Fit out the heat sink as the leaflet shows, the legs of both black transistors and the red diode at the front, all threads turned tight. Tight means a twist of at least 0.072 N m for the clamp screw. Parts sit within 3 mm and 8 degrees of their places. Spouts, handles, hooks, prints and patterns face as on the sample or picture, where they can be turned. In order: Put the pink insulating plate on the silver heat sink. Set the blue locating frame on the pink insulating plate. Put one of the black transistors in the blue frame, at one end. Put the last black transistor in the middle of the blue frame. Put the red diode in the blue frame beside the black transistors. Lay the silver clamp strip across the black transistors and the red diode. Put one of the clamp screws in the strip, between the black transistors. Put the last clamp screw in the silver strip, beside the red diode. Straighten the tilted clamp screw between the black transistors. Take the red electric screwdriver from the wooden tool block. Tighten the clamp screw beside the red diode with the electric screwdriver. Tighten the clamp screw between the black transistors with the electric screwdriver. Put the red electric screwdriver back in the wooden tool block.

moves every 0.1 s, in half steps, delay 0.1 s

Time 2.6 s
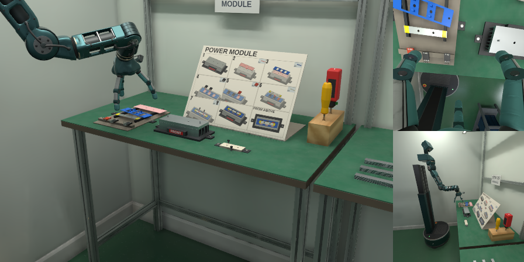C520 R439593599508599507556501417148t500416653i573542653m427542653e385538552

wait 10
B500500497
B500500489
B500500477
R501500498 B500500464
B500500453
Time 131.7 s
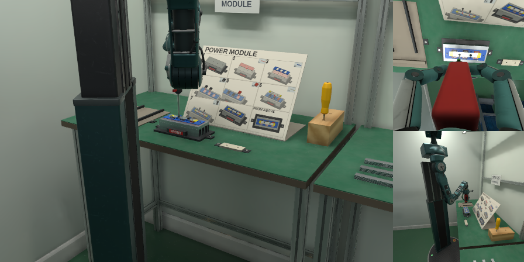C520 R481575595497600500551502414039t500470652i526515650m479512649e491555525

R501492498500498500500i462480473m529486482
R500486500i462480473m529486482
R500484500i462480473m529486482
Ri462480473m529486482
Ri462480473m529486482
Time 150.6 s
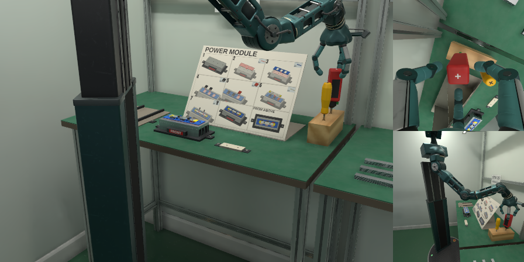C520 R613566588507600506435510425070t500456652i537521652m463522652e544531537

R479420485505500493500
R459448471509500487500
R438476459514500480500
R430488453517500475500
R425496447519500472500
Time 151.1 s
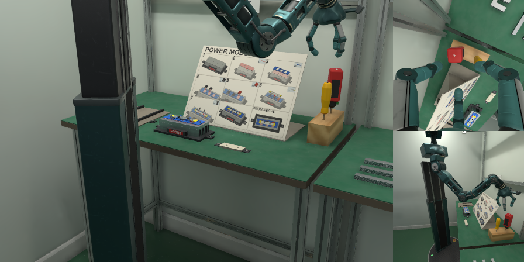C520 R605550583518597514437523426070t500456652i537521652m463522652e540535535

R425496447519500472500
R431496452517500475500
R443496460514500480500
R461498472509500487500
R475500483506500492500
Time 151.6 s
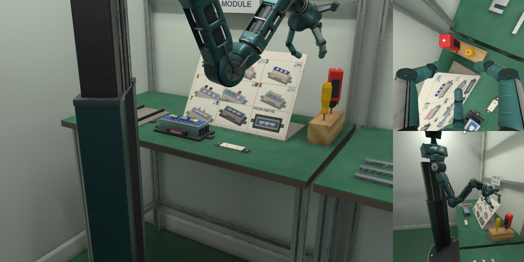C520 R589548571539588528444546431070t500456652i537521652m463522652e517552520

R490500493
hold
R500500500
hold
hold
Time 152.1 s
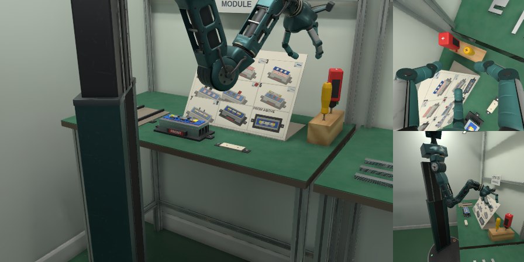C520 R587548570541586529445549432070t500456652i537521652m463522652e513554517

hold
hold
hold
hold
hold
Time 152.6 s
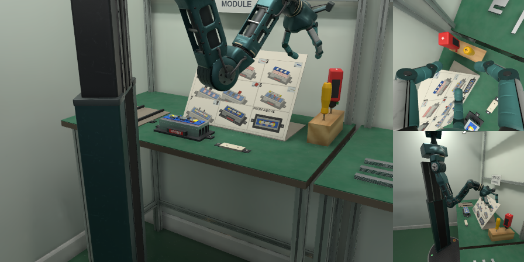C520 R586548570541587529445549432070t500456652i537521652m463522652e513554517

hold
hold
hold
hold
hold
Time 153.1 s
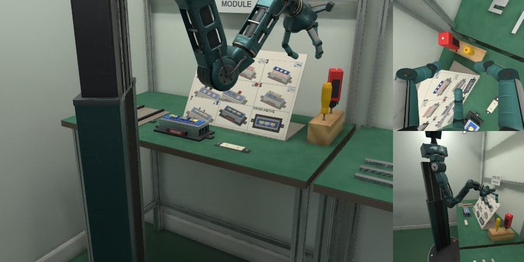C520 R586548570541587529445549432070t500456652i537521652m463522652e513554517

done
